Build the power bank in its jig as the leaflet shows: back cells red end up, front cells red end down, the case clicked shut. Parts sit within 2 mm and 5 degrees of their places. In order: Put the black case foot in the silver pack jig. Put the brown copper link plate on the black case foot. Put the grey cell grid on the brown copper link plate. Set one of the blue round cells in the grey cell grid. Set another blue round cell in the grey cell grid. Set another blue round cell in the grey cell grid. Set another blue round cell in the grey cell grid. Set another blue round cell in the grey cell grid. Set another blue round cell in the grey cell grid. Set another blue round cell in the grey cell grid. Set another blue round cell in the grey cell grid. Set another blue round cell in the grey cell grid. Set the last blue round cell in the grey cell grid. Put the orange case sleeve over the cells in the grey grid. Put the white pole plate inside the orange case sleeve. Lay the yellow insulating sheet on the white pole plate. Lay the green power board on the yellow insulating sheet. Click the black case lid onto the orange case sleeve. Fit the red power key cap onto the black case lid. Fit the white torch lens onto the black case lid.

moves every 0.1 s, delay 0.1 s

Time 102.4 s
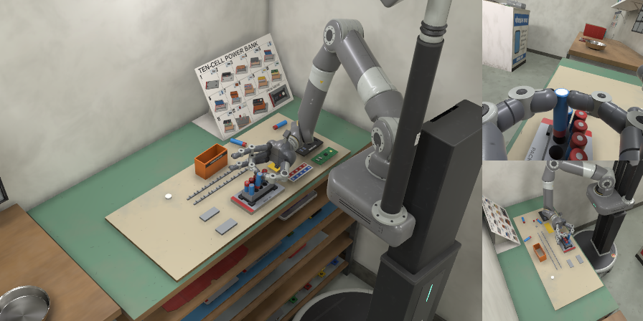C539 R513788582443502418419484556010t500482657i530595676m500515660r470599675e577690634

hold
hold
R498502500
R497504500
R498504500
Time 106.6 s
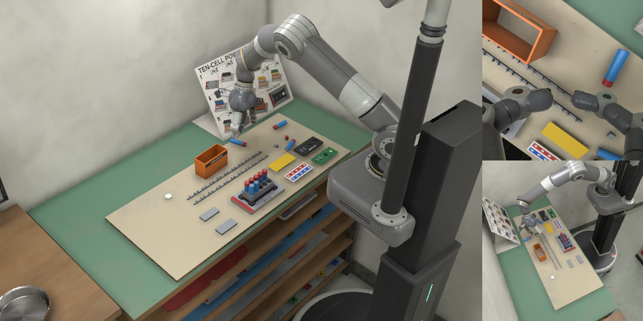C539 R494793647490598482529520594020t500478657i530624657m500520660r470625657e533670585

R490528536519524487500
R493527524513517493500
R497524514507509498500
R501516507503504500500
hold
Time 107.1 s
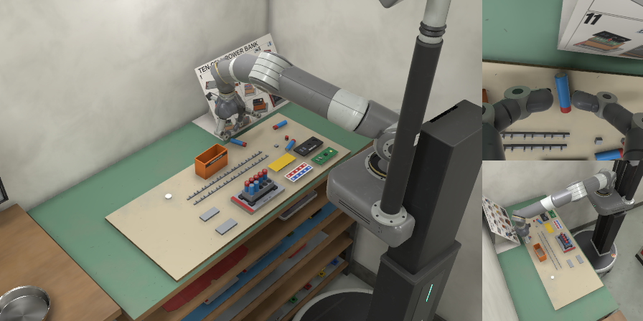C539 R489806665508599509563488577020t500478657i530624657m500520660r470625657e519692578

R501502500
hold
hold
hold
R500507500
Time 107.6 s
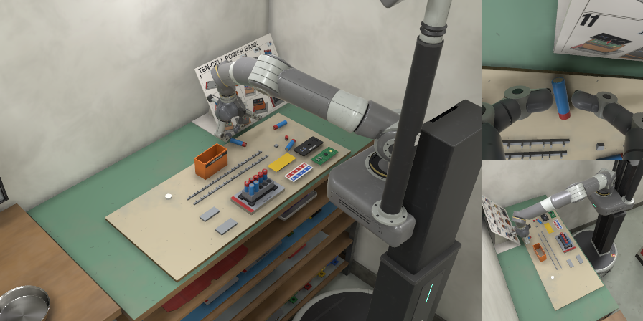C539 R489808665508599510564488576020t500478657i530624657m500520660r470625657e519693579

R499513500
R500515500
R500513500
R500509500
R500506500t500504500m500496500
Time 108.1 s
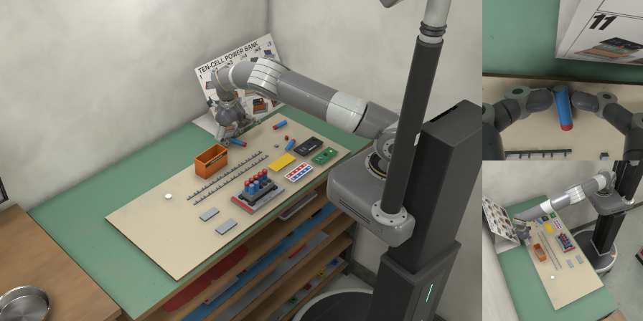C539 R489814665508599509564488576020t500478657i530624657m500520660r470625657e518696580

R500503500t500505500m500495500
Rm500495500
Rt500499500m500499499
Rt500502499i500498502m500494497r500498502
Rt500505497i500494505m500489494r500494505
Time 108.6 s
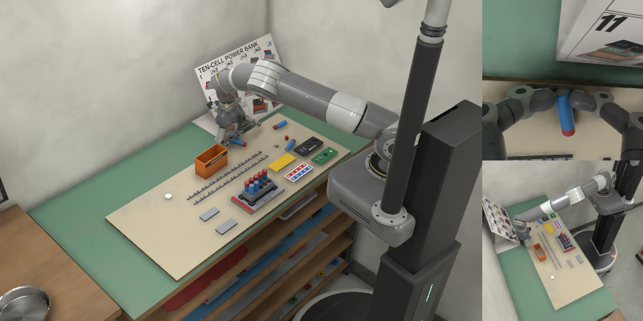C539 R489815665508599510564488576014t500480658i530624657m500517661r470625657e518697580

R501498500t500509495i500493506m500486492r500492507
R501487499499497500500i500492506m500488493r500492506
R501473497498493500500t500509496i500492506m500486493r500492506
R505460490493486504500i500492506r500492506e514463502
R509453483487479508500i500492505r500492505
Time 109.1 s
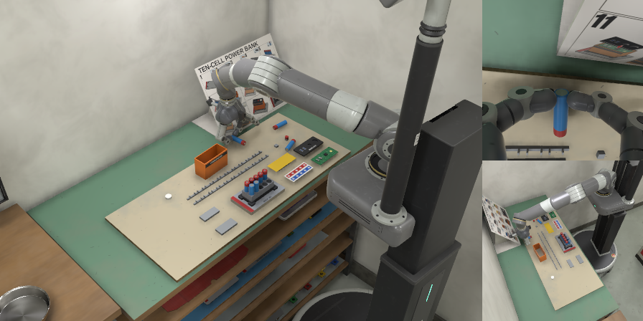C539 R489809665507599509560489579011t500481657i530615665m500515659r470615665e519692580

R514452475484475512500t500509495i500492505r500492505
R516456468482474515500i500492505r500493504
R518461461481472519500i500492505r500493504
R520465456481471522500i500492504r500493503
R521470453483471525500
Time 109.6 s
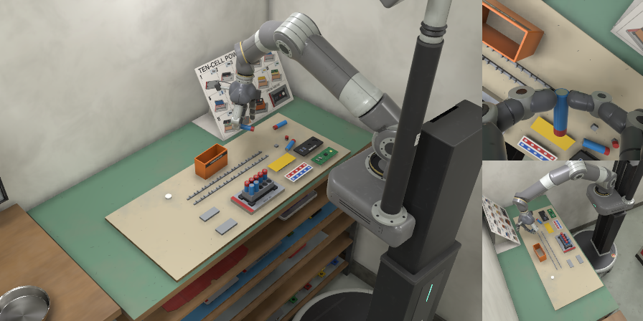C539 R496786649485597479516523596010t500481657i530603673m500515660r470604672e539664587

R521475451484473528500i500495502r500495502e543478521
R521481450485475530500i500497502r500496502e538487522
R520486450486477532500
R519491450487480533500
R519497451489483534500
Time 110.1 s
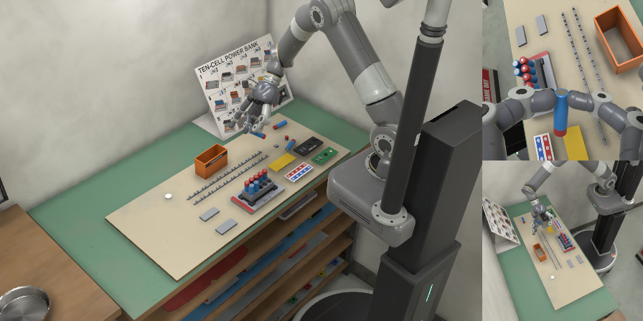C539 R507773621460571442452537579010t500481657i530596676m500515660r470596676e562652598

R517503452490485535500
R515509454491487536500
R513516457491490536500
R509522464492494533500e513556547
R505527472492497528500e508562542
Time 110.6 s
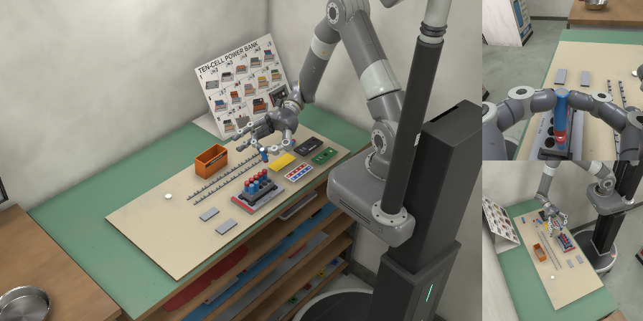C539 R516775595446527421418503557010t500481657i530595677m500515660r470595676e576665619

R501531480494499518500e504558532
R498530489496500508500
R498520495498500502500
R499509498
hold
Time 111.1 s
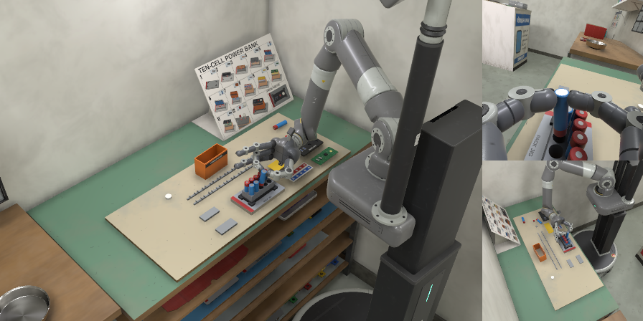C539 R516788586443503418418484556010t500481657i530595677m500515660r470595676e577690634

hold
R498501500501500498500
R497503500
R498504500500501499500
R500504501500501499500
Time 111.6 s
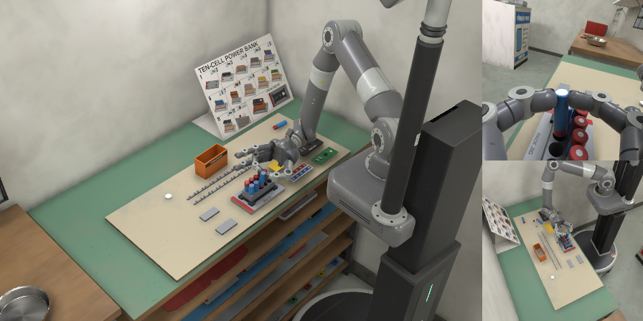C539 R516789585443504418418485555010t500481657i530595677m500515660r470595676e576690633

R500503501500500499500
R499503500499500498500
R498503501496500496500
R497503503494500494500
R497505504493500494500
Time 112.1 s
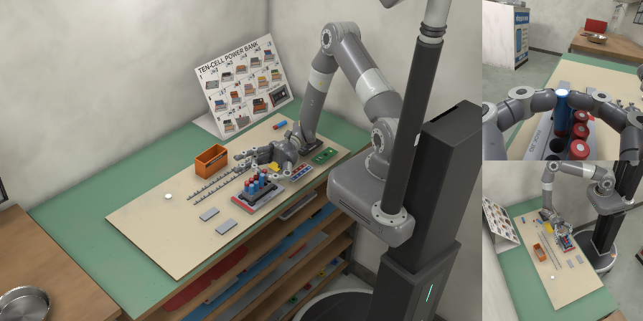C539 R515791586443504418418490556010t500481657i530595677m500515660r470595676e575692634

R497506503494500494500
hold
hold
hold
R500500500500500500500t500505498m500493497
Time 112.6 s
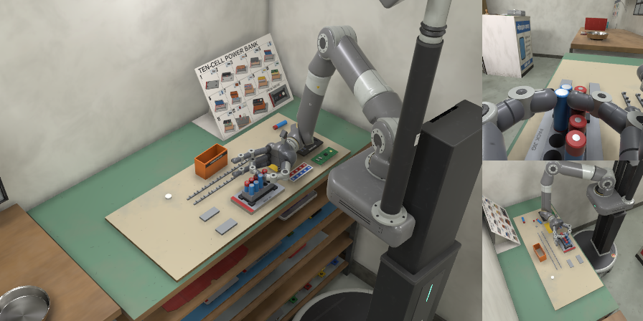C539 R514793587443502418418501557010t500481657i530595677m500515660r470595676e573695634

Rt500501500m500499500
R500500500t500498500m500501500
Rt500497500m500503500
Rt500496500m500504500
Rt500498500i500511494m500504500r500511494
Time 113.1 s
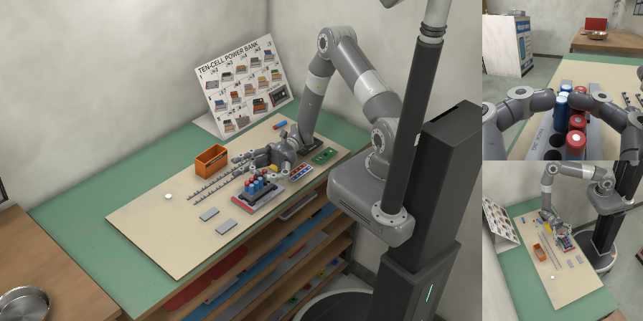C539 R514793587443502418418501557013t500480658i530595677m500516660r470595676e573696634

Rt500499500i500517491r500517491
Ri500517490r500517490
R500495501501500499500i500514490r500516489
R501486502503500498500r500513490
R502482506502500490500t500499500i500507494m500501500r500510492
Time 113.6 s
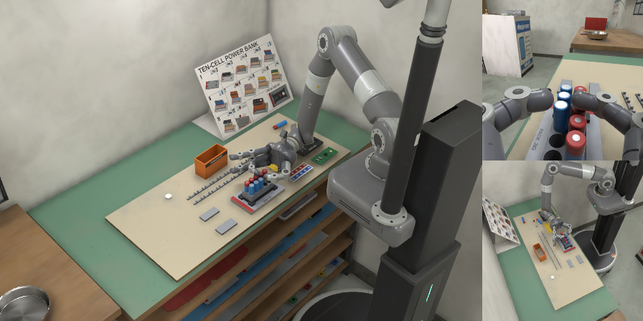C539 R514793587443503418418502557019t500478658i530612667m500520660r470614666e573694634

R504484513499501477500r500506495
R506488522497503467500i500507495e477458470
R507491530495506462500e476463468
R509493535494509461500i500507495e478472470
R510495539494511461500
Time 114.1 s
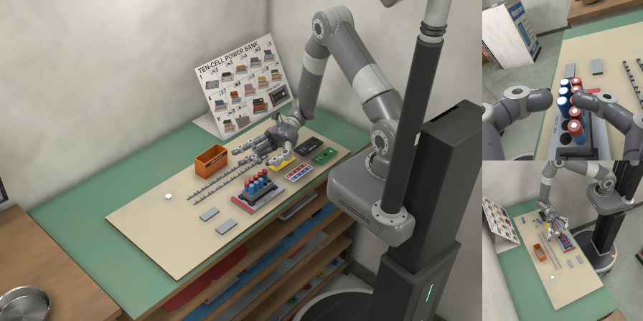C539 R517786597446527420430539560020t500477658i530616665m500521660r470624657e565674621

R510497541495513462500i500505495
R510499542496516462500i500506495
R511501543497518463500
R511502544497520464500
R512503544498522465500
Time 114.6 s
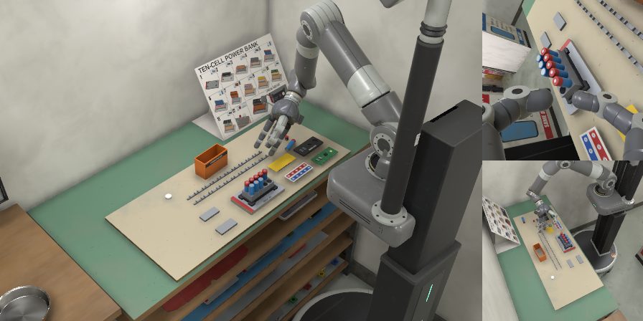C539 R522785620457557430493575565020t500477658i530625657m500521660r470624657e555667608

R512504545499524466500e475512487
R512506545500526467500
R511507545502528468500
R512508545503529470500
R512509545504530472500
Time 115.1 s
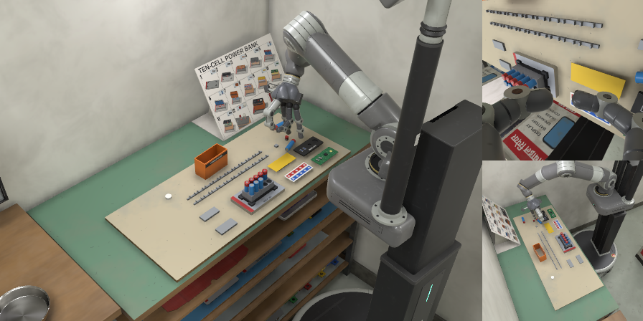C539 R529787645471580447567556548020t500477658i530625657m500521660r470624657e542674602

R512511545505531473500
R511512544506533475500e477538497
R511513543508534477500
R511515542509535478500
R511517541510535479500
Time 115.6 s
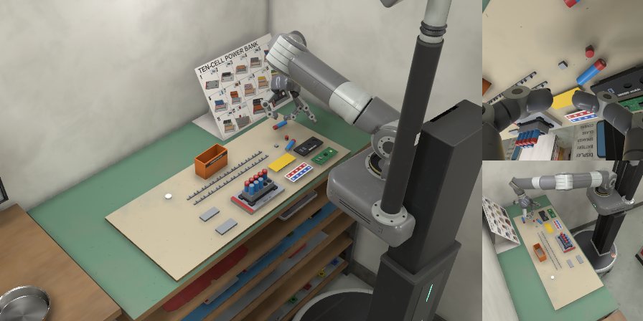C539 R535792670489594467599511497020t500477658i530625657m500521660r470624657e531692601

R511518539512535481500
R510520535512535484500
R508521529511533488500
R507522522508526492500e499536502
R505521514505516496500e501527503
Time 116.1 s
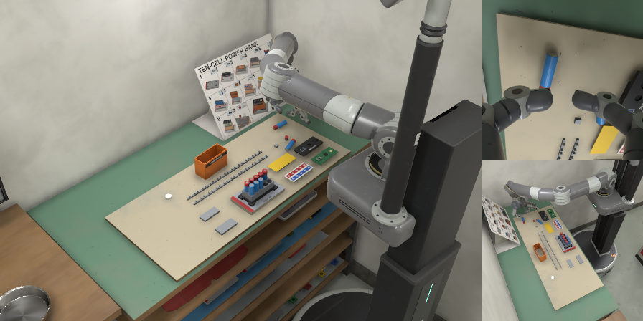C539 R540801691506599487575487436020t500477658i530625657m500521660r470624657e527714603

R504517507502507499500e502515503
Re501506501
hold
hold
hold
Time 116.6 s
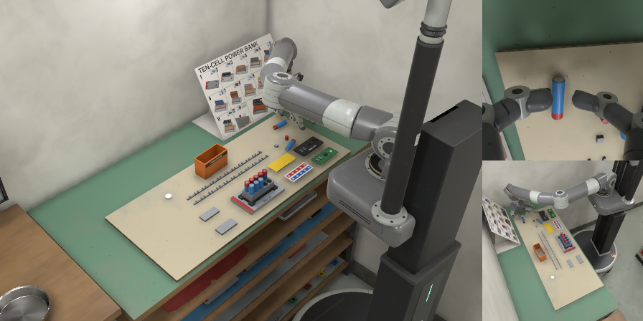C539 R542807695508599490564488424020t500477658i530625657m500521660r470624657e528722604

hold
hold
R501501500
hold
hold
hold
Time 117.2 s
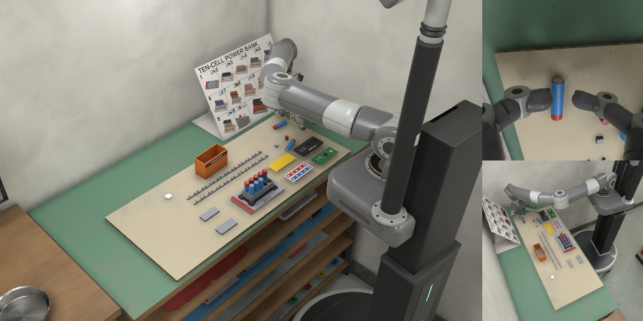C539 R542808695508599490565488425020t500477658i530625657m500521660r470624657e528722604

R499507500
R499514500
R499516500
R499513500
R500509500
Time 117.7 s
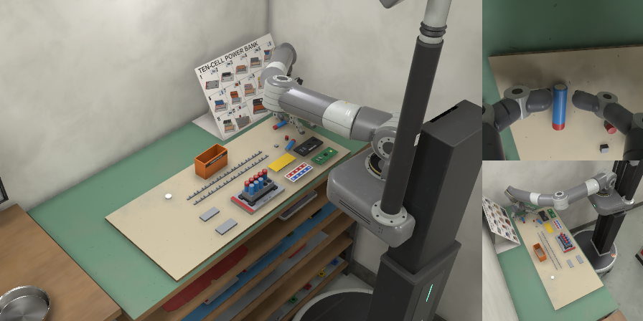C539 R541813695508599490564488425020t500477658i530625657m500521660r470624657e528725605

R500506500t500504500m500496500
Rt500505501m500495500
Rt500505500m500495500
Rt500501500m500495500
Rt500501498i500499501m500495497r500499501
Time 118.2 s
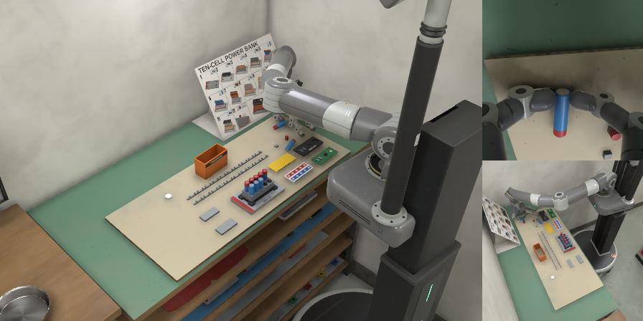C539 R541815695508599490565488425013t500481658i530625657m500517661r470624657e529726605

Rt500505496i500495504m500489493r500493506
R500498500t500509495i500491507m500486491
R500489500500496500500m500488493r500492506
R500478498499489501500t500509496i500492506m500487493r500492506
R499466491495479506500i500492506m500486493r500492506
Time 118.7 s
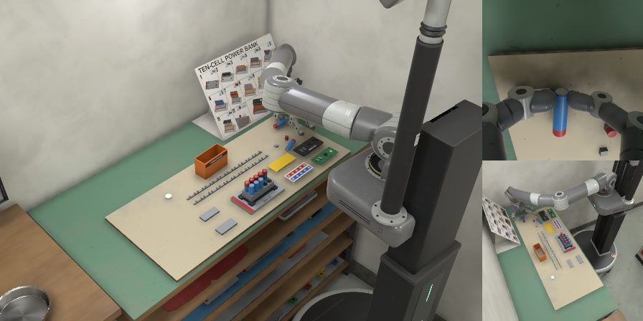C539 R541812695508599491568488428011t500481657i530617663m500515659r470616664e528725605

R499460484491469510500i500492505r500492505e505458503
R498460478489464514500i500492505r500492505
R496463471488463517500t500509495i500492505r500492505
R496467466489463519500i500492505r500492505
R496471463490463521500i500492504r500493504
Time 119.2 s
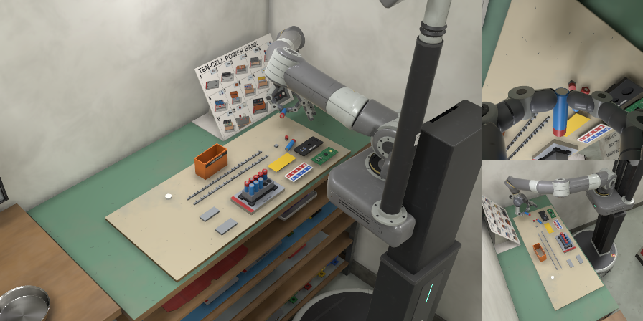C539 R540792683494597475598502482010t500482657i530604672m500515660r470604672e531701605

R494475461491464523500
R494477460492465525500i500495502e525459503
R494479459494466527500e526463503
R494482458495467528500i500497501r500498501e528466504
R493484456496468530500e530470504
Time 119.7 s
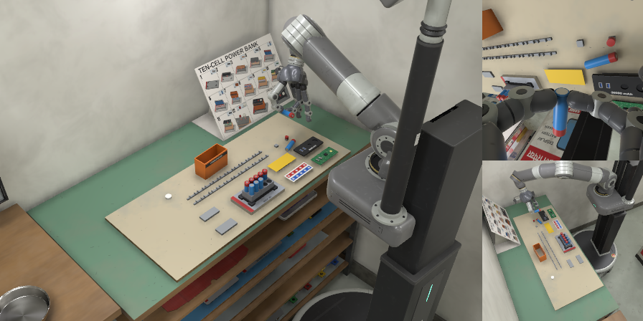C539 R536779660475585454578546543010t500482657i530596676m500515660r470598675e543676605

R493486455497470532500e530474505
R493488455499472533500
R493491455500473534500
R492493455501475536500
R492495455502477537500
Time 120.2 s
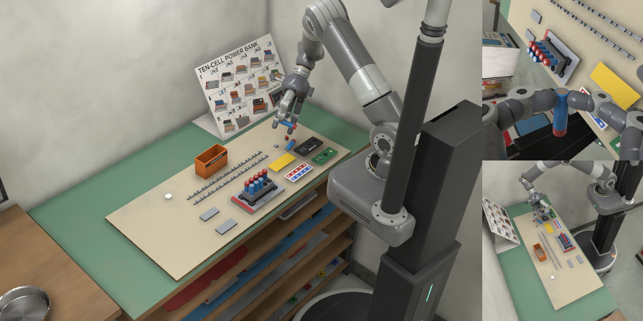C539 R532773635460564434506573568010t500482657i530594676m500515660r470597676e558662607

R492498455504480538500
R491501455504482539500
R491504455505484541500e519510519
R491507456506487541500
R490512458506490541500
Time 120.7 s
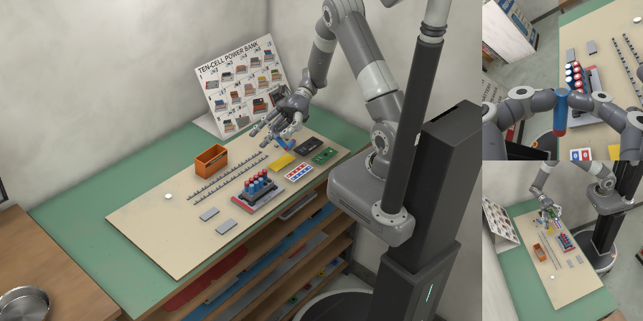C539 R527772610448535422435543563010t500482657i530594676m500515660r470597676e571661614

R489517461506492541500
R490523467505495537500
R491526474504497530500
R492528482501499518500
R493528490499501507500e496536514
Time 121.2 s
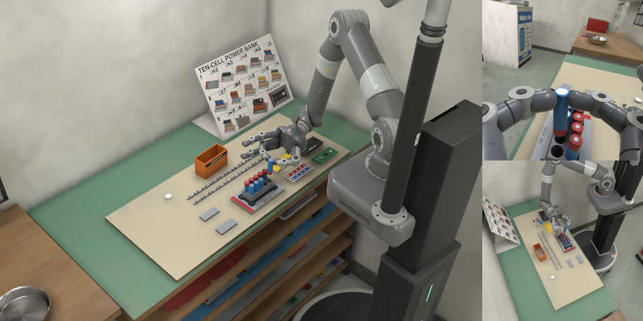C539 R522783591444506417417487555010t500482657i530594676m500515660r470597676e580681631

R496518495499501502500
hold
hold
hold
hold
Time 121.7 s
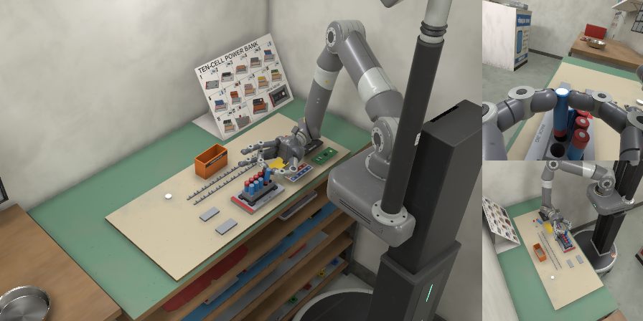C539 R520789589443502418418484556010t500482657i530594676m500515660r470597676e579691635

hold
R500499500
R499499500
hold
hold
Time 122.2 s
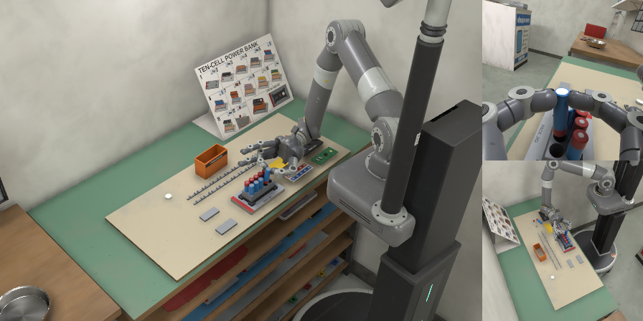C539 R520789589443503418418485556010t500482657i530594676m500515660r470597676e579691635

hold
R499503500
R497506500501500499500
R497506500
R499504500
R500502500499500499500
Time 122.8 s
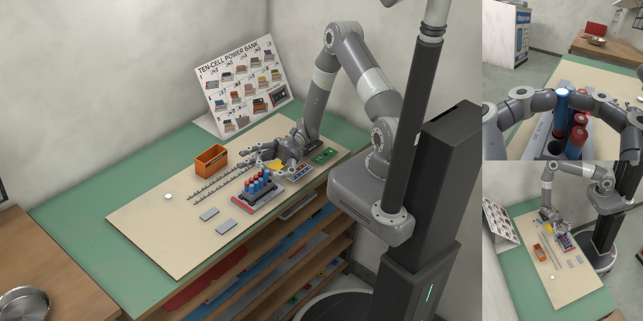C539 R519791589443504418418485555010t500482657i530594676m500515660r470597676e578692635

R500502501498501498500
R498503502496500496500
R497504503494500494500
R497505503494500494500
R497505503495500495500
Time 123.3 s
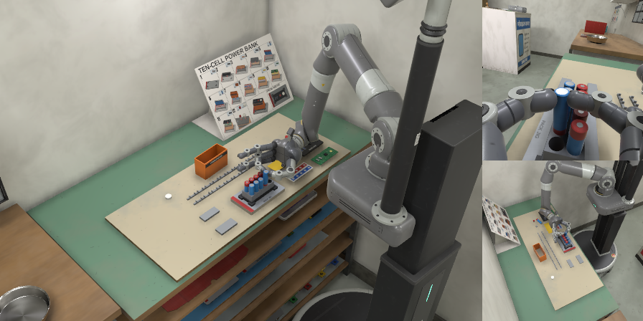C539 R518793590443502418418495557010t500482657i530594676m500515660r470597676e576694635

R499503501497500497500
hold
hold
hold
Rt500505498m500493497
Rt500501500m500499500
